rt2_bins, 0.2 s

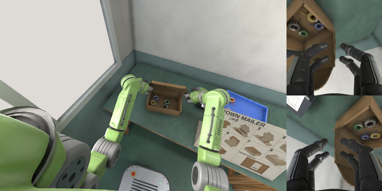R 621 -150 975, 62 23 -75, -60 75 -27, 27, tips 18 -21 147, 18 21 147, -18 22 147, -18 -21 147. L 609 134 975, 66 -16 -74, 47 85 24, 26, tips 18 21 147, 18 -21 146, -18 -21 147, -18 21 146. Base. Camera 103 19 1578, 57 16 -81, 26 -96 0

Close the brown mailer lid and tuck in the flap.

0 138 132 116 128 128 128 201 128 128 128 128 128 128 128 128 128 128 128 128 139 126 116 128 128 128 201 128 128 128 128 128 128 128 128 128 128 128 128 128 128 128
